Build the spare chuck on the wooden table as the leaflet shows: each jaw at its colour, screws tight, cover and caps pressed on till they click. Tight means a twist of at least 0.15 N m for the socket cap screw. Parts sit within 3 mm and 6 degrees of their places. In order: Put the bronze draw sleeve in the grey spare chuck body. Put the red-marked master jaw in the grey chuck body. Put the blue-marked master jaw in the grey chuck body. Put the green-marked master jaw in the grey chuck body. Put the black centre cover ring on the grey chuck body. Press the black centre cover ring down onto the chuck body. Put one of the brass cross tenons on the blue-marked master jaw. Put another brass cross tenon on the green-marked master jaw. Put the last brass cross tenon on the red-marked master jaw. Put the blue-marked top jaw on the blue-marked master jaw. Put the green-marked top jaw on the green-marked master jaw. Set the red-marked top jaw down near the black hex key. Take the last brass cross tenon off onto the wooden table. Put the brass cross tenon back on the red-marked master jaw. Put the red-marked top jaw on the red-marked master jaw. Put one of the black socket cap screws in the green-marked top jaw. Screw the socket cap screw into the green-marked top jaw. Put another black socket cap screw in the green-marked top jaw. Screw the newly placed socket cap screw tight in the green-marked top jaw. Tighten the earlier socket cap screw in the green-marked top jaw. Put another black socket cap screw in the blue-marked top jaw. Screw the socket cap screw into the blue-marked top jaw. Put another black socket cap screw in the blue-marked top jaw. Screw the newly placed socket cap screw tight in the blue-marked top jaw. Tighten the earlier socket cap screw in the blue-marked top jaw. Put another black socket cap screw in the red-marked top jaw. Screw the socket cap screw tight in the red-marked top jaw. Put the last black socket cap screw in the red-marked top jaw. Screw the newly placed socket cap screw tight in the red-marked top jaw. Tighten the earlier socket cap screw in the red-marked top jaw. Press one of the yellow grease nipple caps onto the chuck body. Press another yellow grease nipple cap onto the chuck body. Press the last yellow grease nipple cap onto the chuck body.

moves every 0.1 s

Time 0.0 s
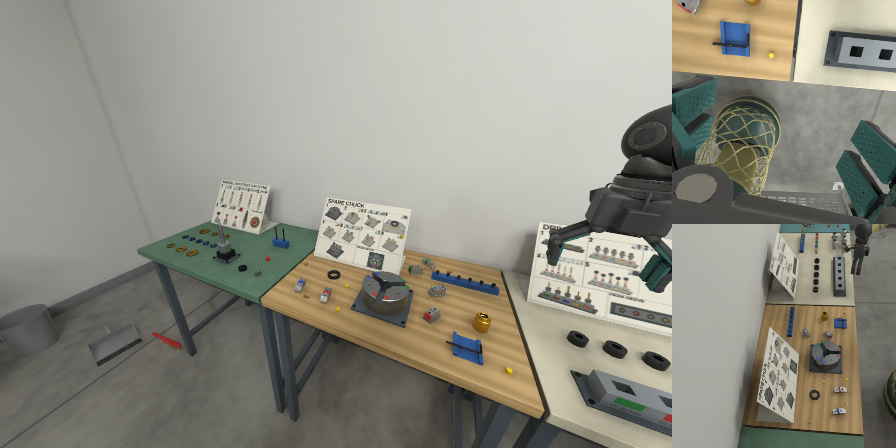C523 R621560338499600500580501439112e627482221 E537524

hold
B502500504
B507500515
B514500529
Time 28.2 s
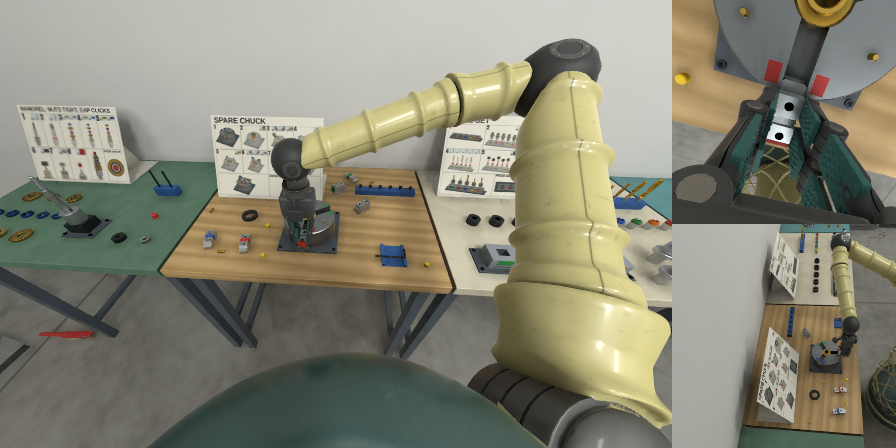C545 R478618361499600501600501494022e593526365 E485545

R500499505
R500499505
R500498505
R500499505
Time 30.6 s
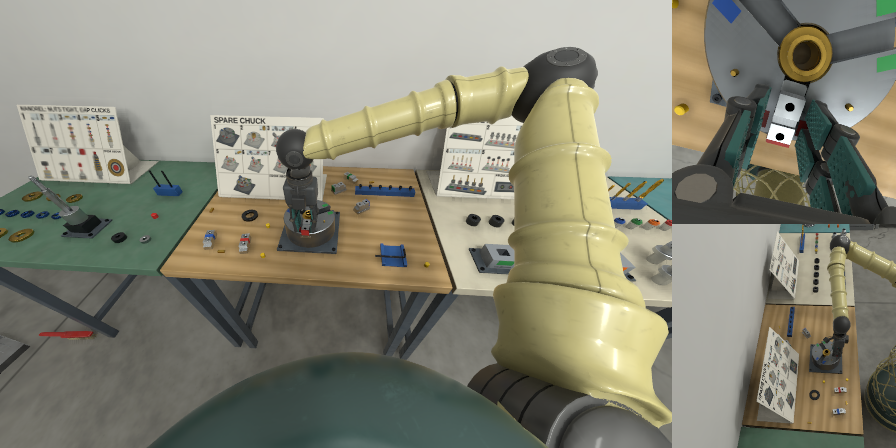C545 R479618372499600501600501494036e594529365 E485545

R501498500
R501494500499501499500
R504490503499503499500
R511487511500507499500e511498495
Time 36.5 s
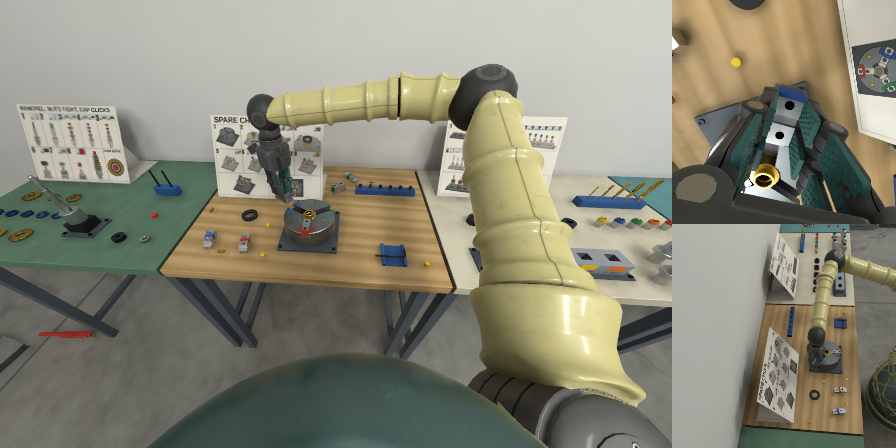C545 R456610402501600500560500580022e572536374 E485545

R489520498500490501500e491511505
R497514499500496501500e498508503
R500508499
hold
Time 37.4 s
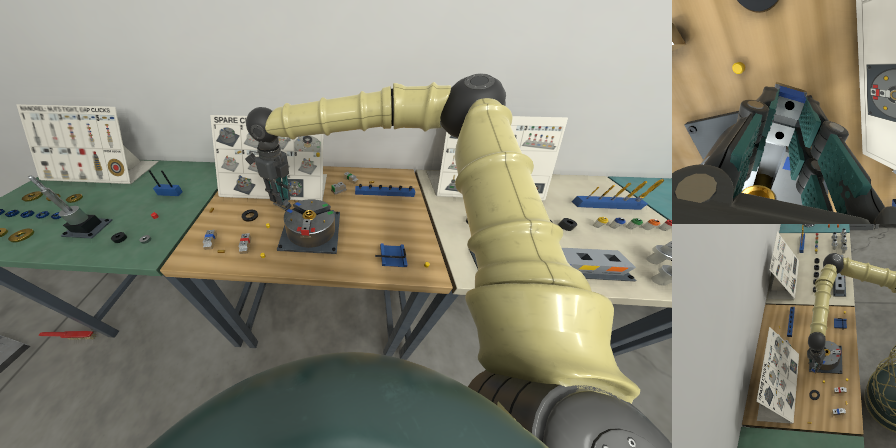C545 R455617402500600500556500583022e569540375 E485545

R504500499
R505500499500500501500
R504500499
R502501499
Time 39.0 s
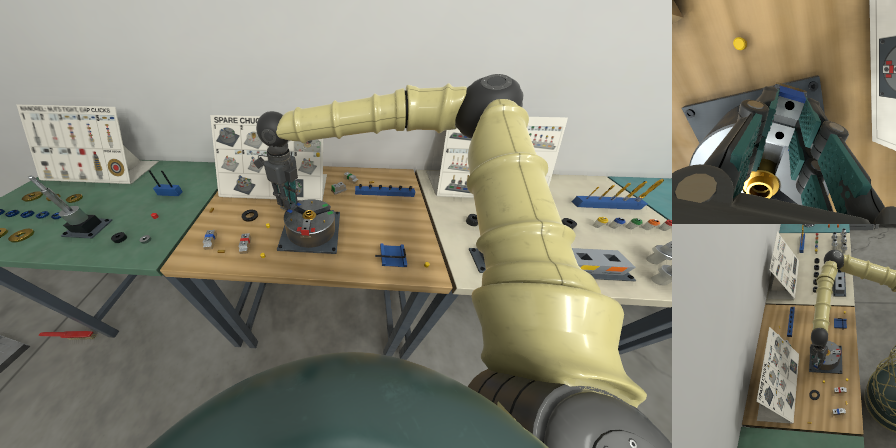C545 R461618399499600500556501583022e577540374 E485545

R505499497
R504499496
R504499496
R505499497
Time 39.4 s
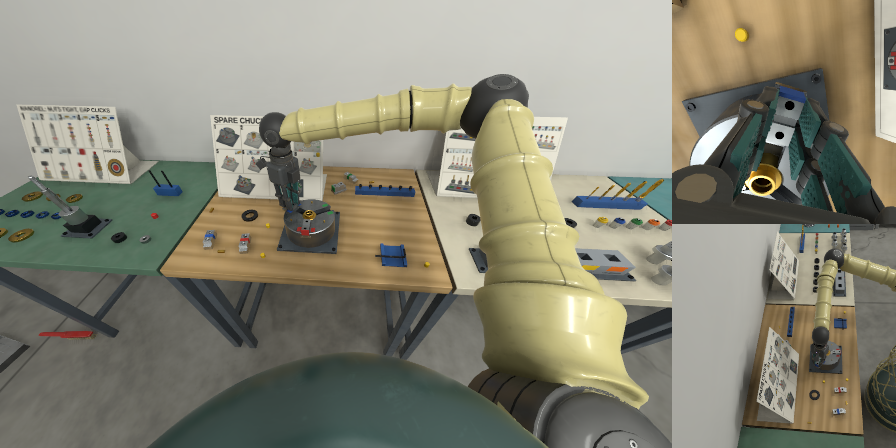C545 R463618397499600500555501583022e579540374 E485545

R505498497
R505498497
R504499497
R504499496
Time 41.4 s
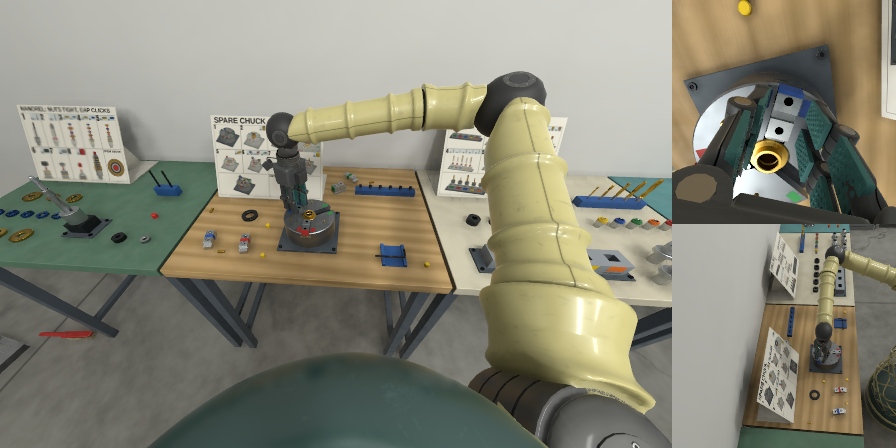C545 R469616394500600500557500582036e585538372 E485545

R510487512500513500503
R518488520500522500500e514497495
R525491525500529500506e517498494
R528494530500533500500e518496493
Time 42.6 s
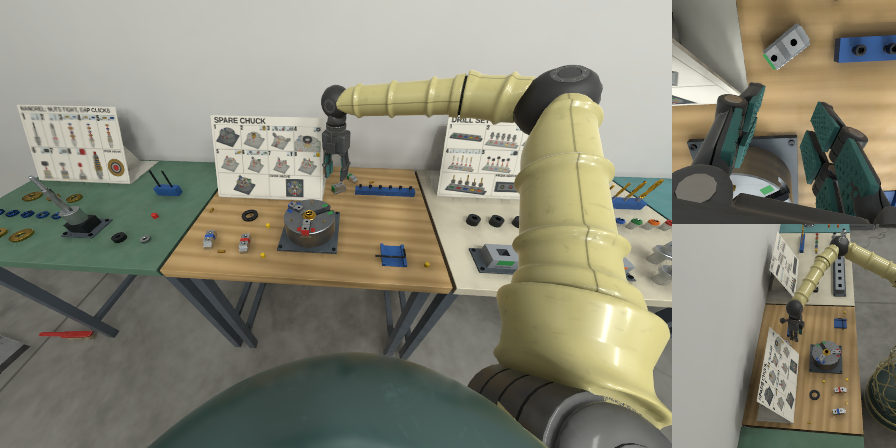C545 R504611431500600500589500454046e601535365 E485545

R523524529501533500503e501509503
R512528527501531500500e494510506
R500526524501528500503e486510509
R492520517501522500503
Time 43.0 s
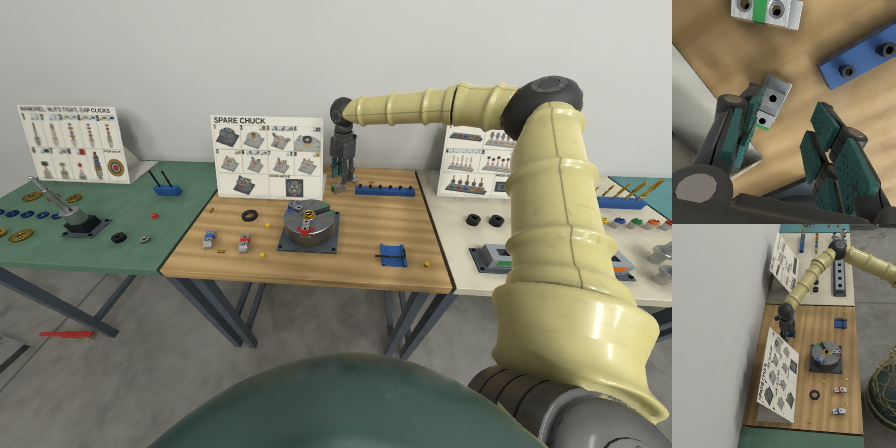C545 R508623442500600500560500420046e599539368 E485545

R490513510500514500503
R493505505501507500500
hold
R499500499
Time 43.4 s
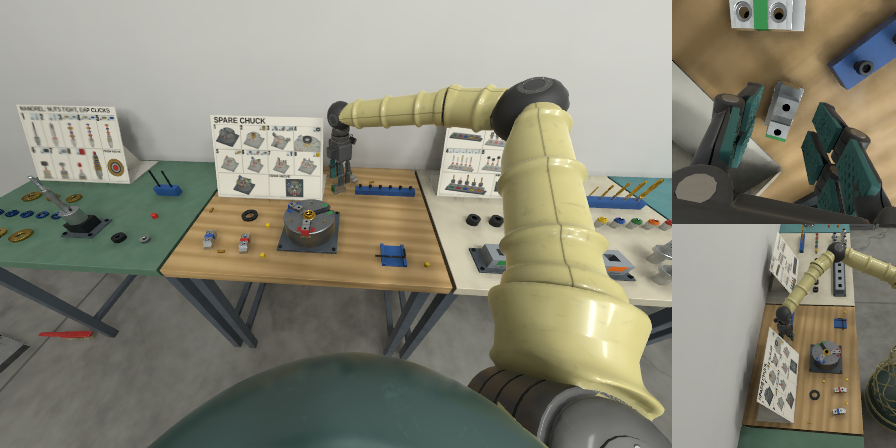C545 R506625444500600500552500414049e594540369 E485545

hold
hold
hold
hold
R499503499500500500492
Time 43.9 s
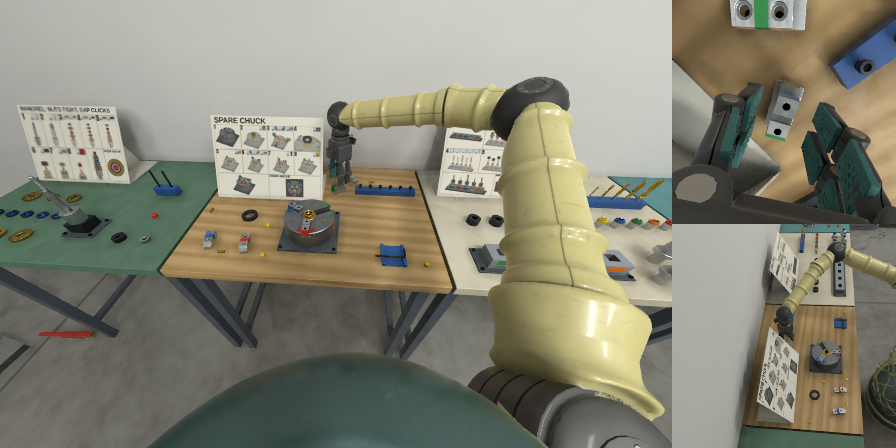C545 R506625444500600500552500415049e595540369 E485545

R499507499500501500487
R500511499
R500513499
R499511500e500507502
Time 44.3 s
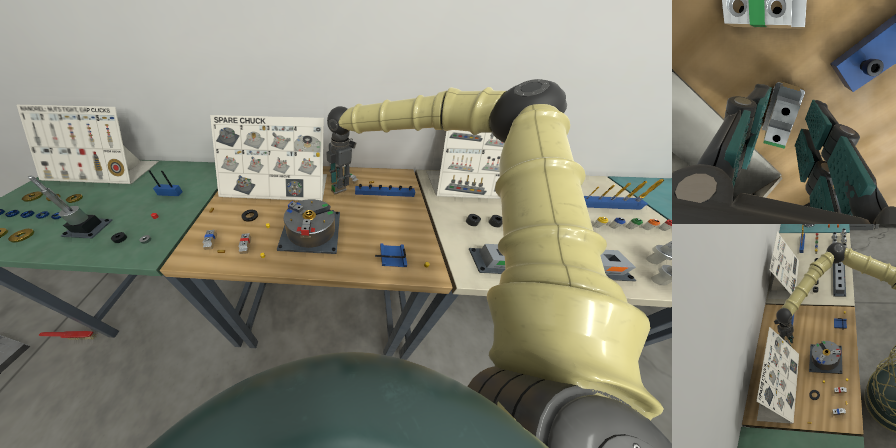C545 R506630444500600500551500414036e594541370 E485545

R499507500e501507502
hold
hold
hold
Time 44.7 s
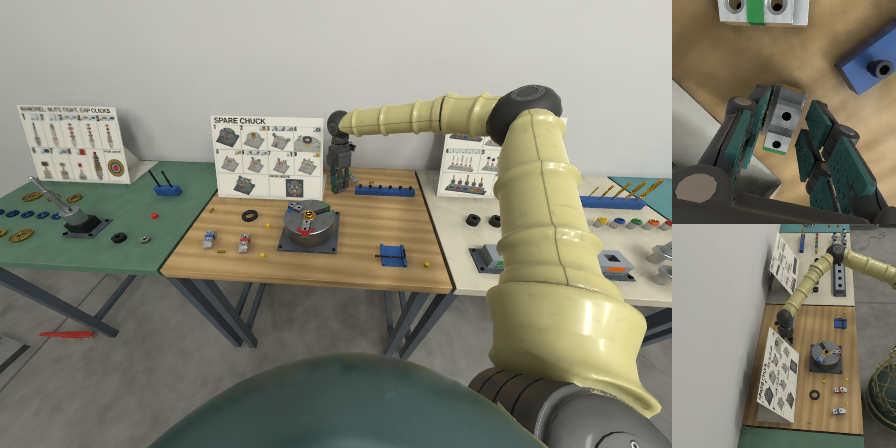C545 R505632444500600500551500414036e594543370 E485545

R500500500500500500474
R500500500
hold
hold
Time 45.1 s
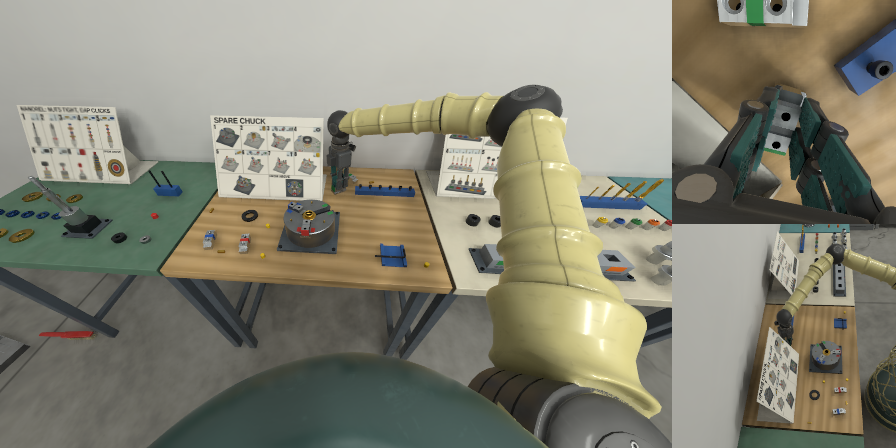C545 R506632444500600500551500414022e594543370 E485545

hold
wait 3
R499496499500499500500
R499491498500497500500
R500483497500489500500
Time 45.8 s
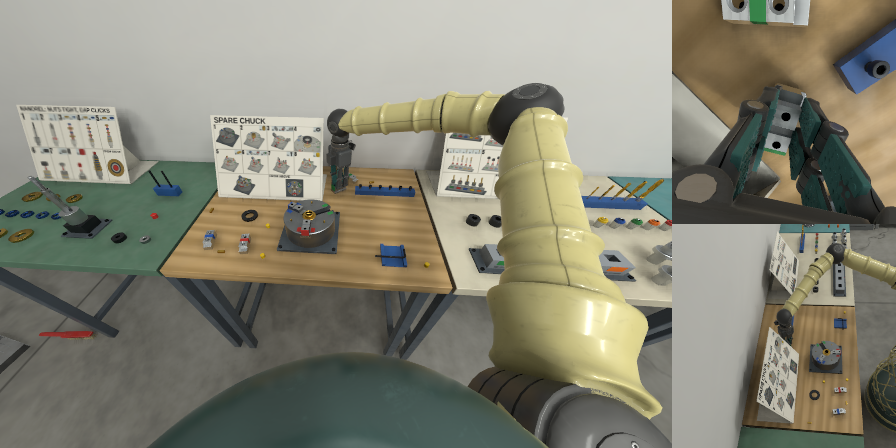C545 R505631443500600500553500415022e595542370 E485545

R500478495500480500500
R499477491500472500500e508496496
R499480487500466499500e510500496
R500484484500464500500
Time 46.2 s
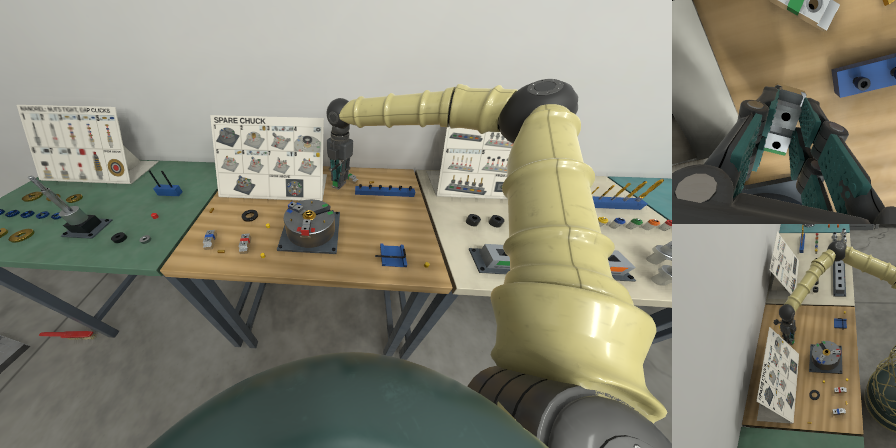C545 R505621439500600501586500449022e598540368 E485545

R500487480499463500500
R499487478499462500500e512499495
R499488478499463499500e512501495
R500491478500463499500e511500495
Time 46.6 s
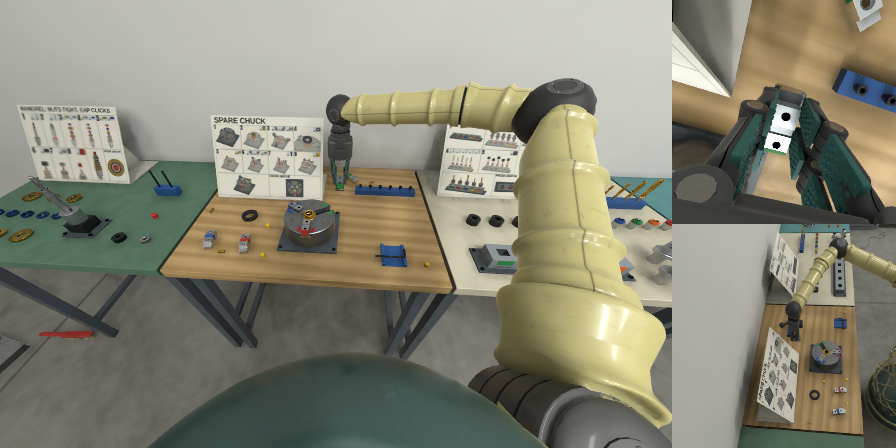C545 R505617430501600500600499503022e603540366 E485545

R500490478500463500500e511500495
R499489477499463500500e511501495
R499490477499463499500e511501495
R500490478499463499500e511501495
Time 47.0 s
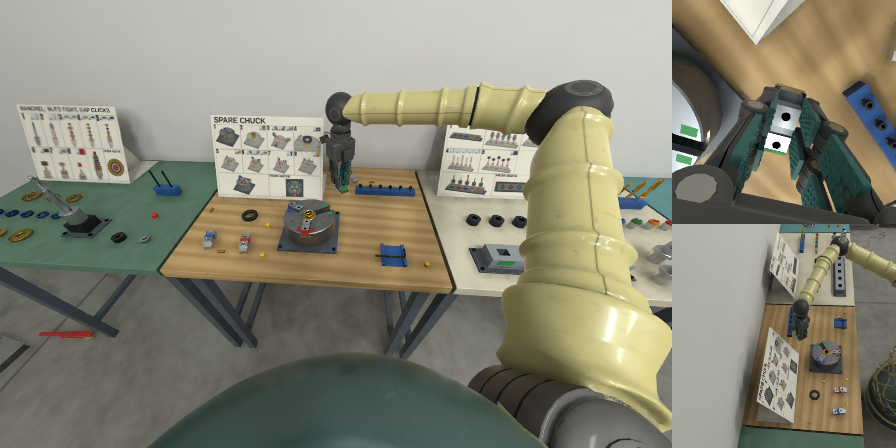C545 R505613421500600501586499551022e609540363 E485545

R499490478499463500500e510500495
R499490477500463500500e510501495
R500490477500462499500e510501495
R500489478499463499500e508501496
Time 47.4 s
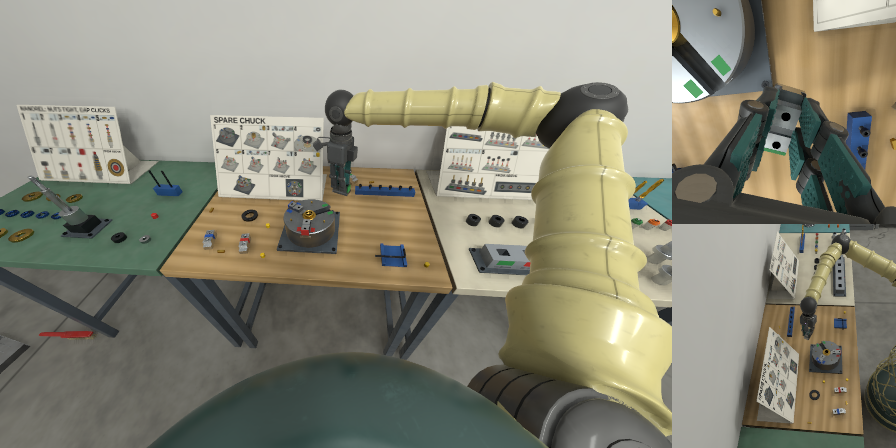C545 R505609410500600501538499592022e613540361 E485545

R499490478499463500500e507501496
R499494478499463500500e508502496
R500499480500463500500e506505498
R499507483500465499500e505507500
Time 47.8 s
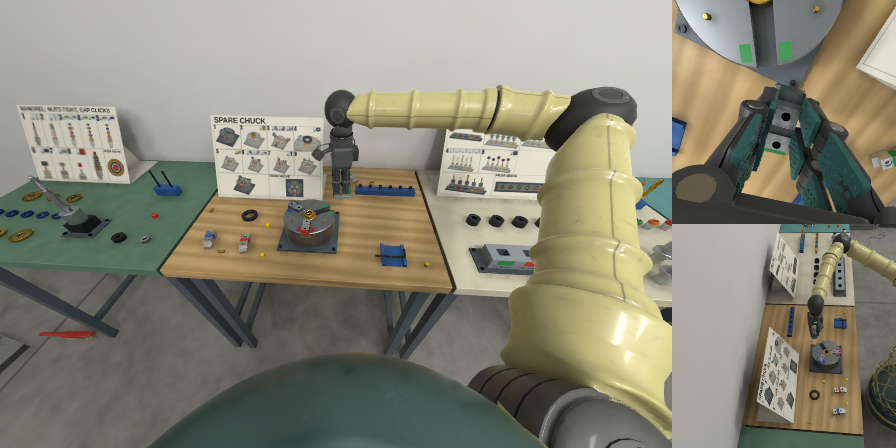C545 R505608401500600501483499599022e617542360 E485545

R499514487499469499500e502510502
R499518492499478500500
R500518496500487501500
R500514498
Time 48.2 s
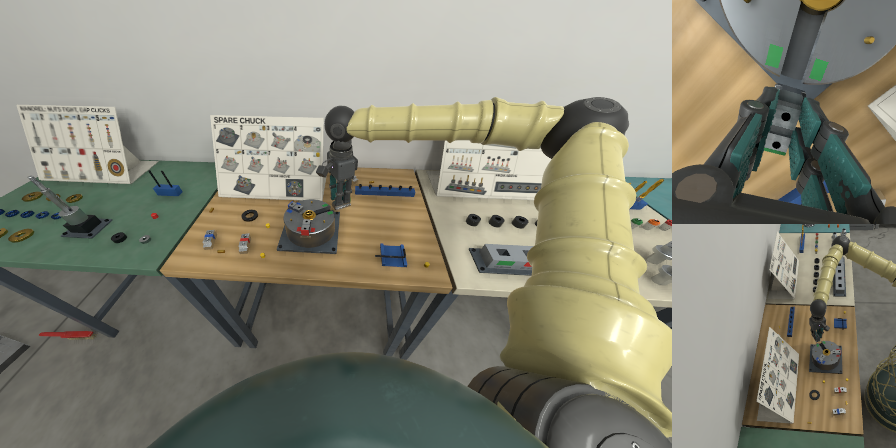C545 R505615398500600500456500590022e618546360 E485545

R500508499500499500500
R499503499
hold
hold
hold
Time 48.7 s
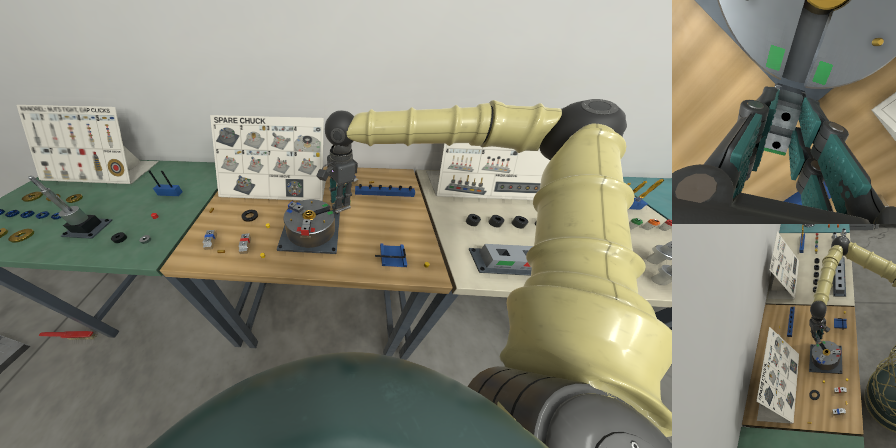C545 R505617398500600500456500590022e618547361 E485545

R499498499
R497499497500500501500
R497500496
R498500497500501501500
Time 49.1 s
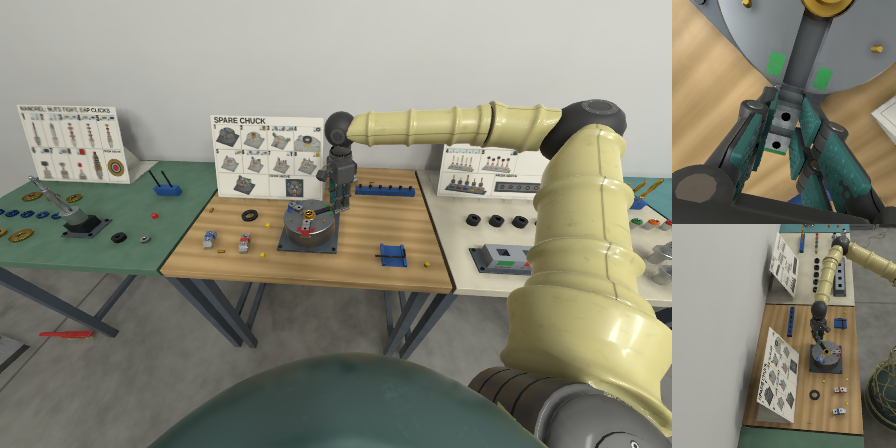C545 R504618397499600500456500590022e618547361 E485545

R498501499
R497501499
R497500499
R496499498
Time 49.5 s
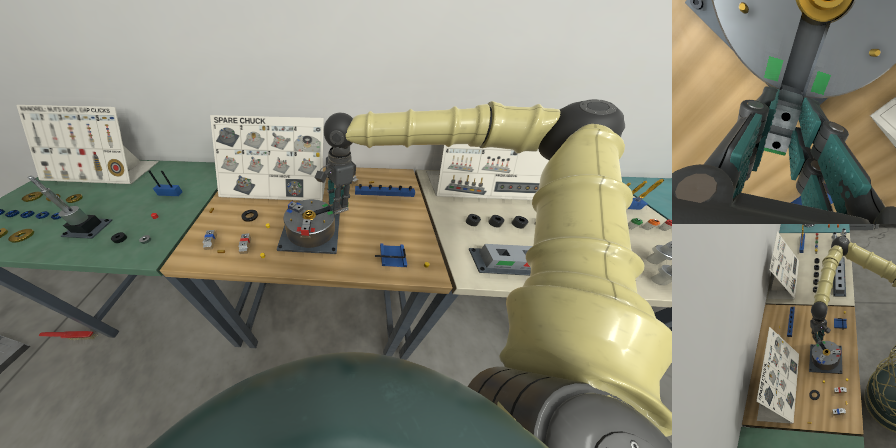C545 R504618397498600500456499590022e617547361 E485545

R495499497
R495499497
R495499497
R495499497
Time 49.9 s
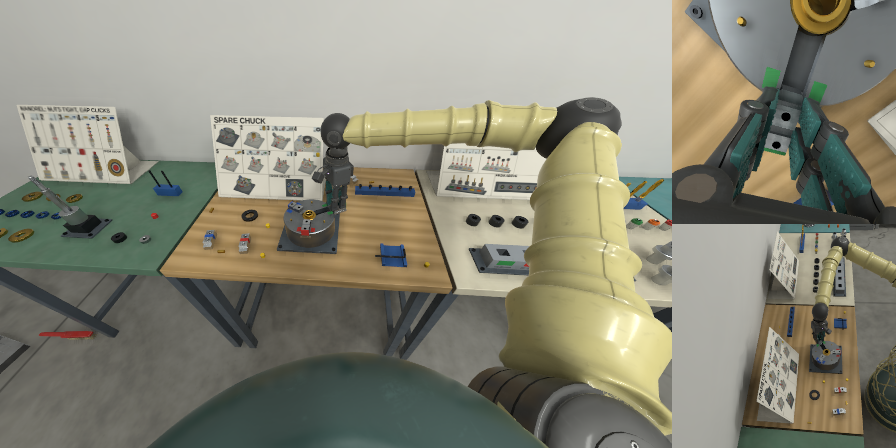C545 R502618396498600500456499590022e616546361 E485545

R494499497e496503503
R494499497
R494499497
R495499497
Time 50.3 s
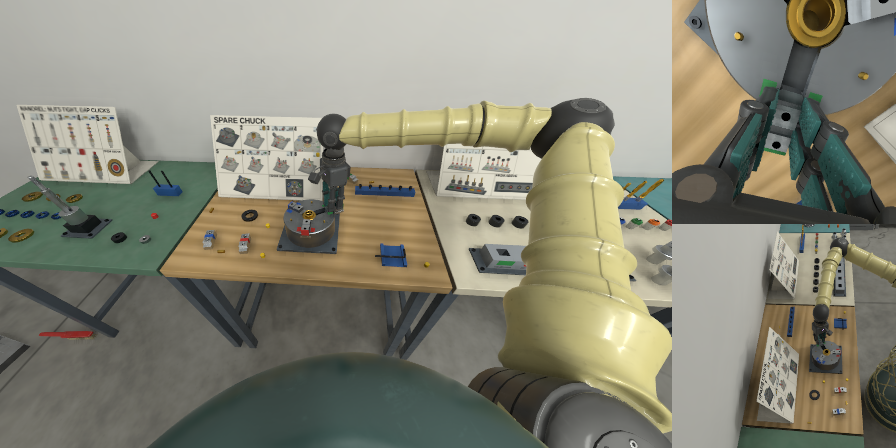C545 R499618395498600500456500590022e614547363 E485545

R495499497
R495499497
R495499497
R494499497
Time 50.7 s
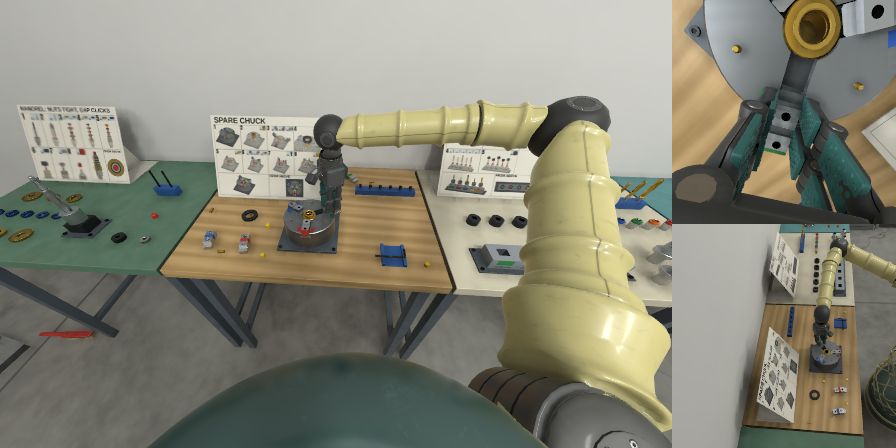C545 R497618394499600500456499590022e613546363 E485545

R494499497
R495499497
R495499497
R495499497
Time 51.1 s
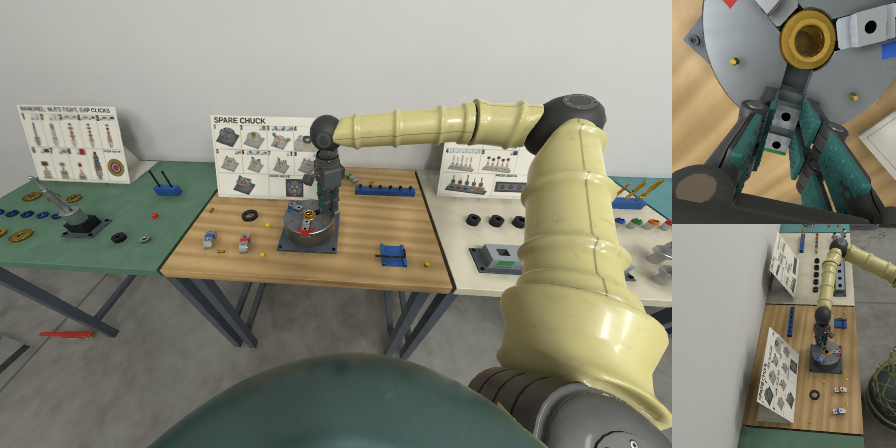C545 R495618393499600500456499590022e611545364 E485545

R494499496
R494499496
R495499497
R495499497
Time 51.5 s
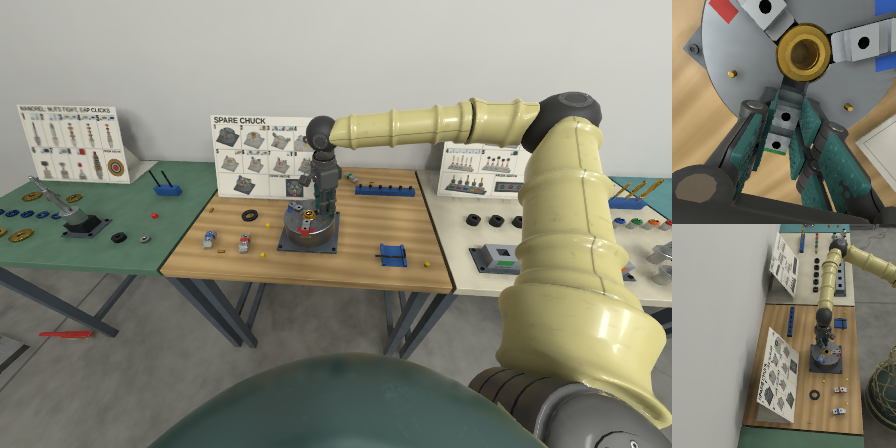C545 R493618392499600500456499590022e609545365 E485545

R495499497
R495499496
R496499497e498503502
R497499498
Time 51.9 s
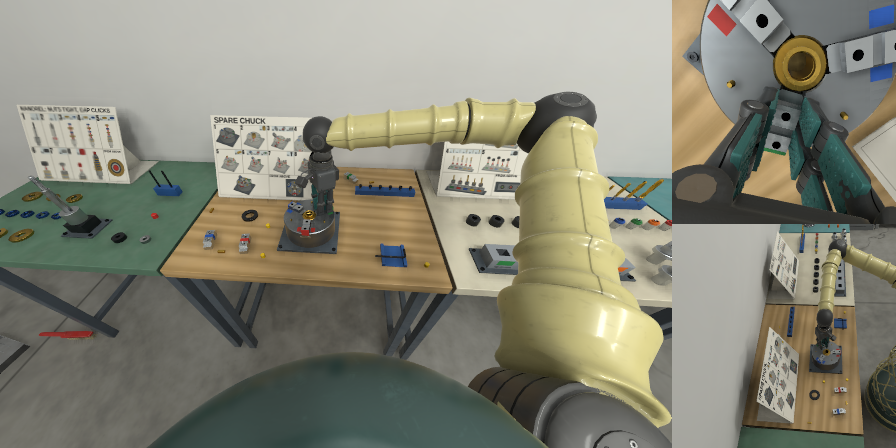C545 R491618391499600500456499590022e608545365 E485545

hold
hold
R500500499500500500514
hold
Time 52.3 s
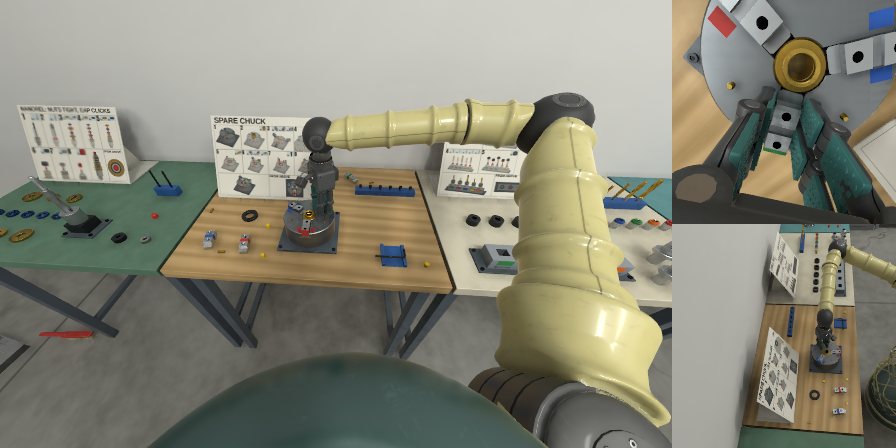C545 R491618391499600500456499590033e607545366 E485545

hold
hold
R500499500
R499495500500500499500
R496491500500501498505
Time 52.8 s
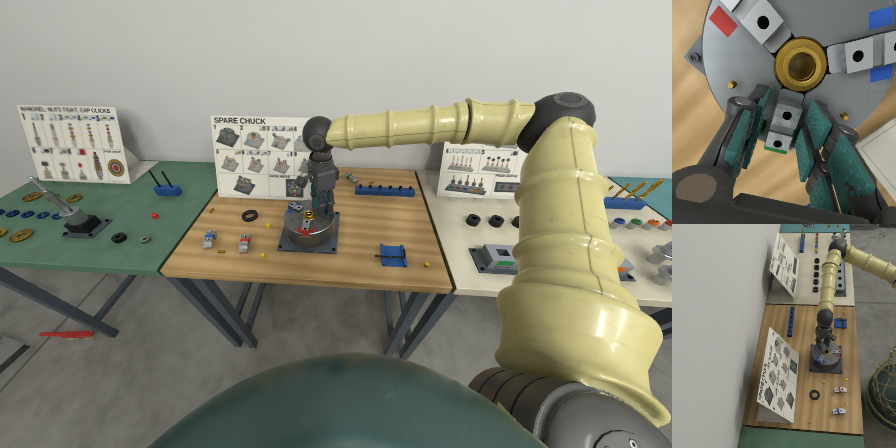C545 R491618391499600500456500590036e607545366 E485545

R487488502500504499500
R476487505500508500515
R462491507500512500500e463492512
R452496509500515500509e453495515
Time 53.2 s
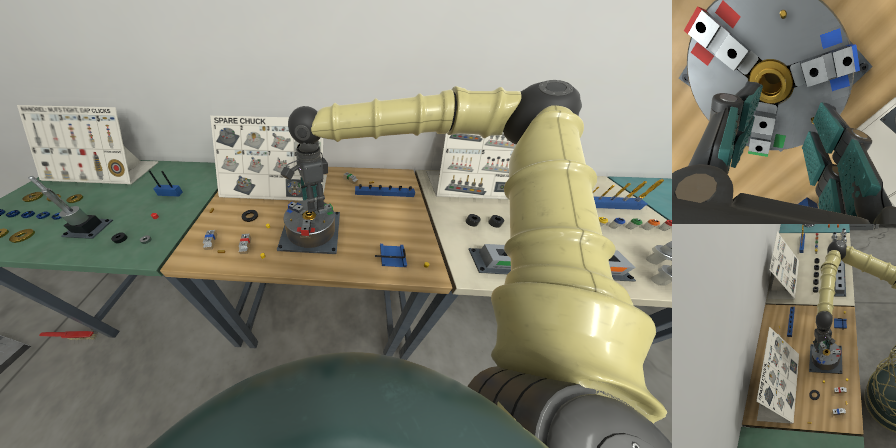C545 R481613393500600500467500594051e596541369 E485545

R447500510500516500500e448496515
R447500510501517500510e447496513
R448503509501517500500e449497510
R448507509501517501508e450500508
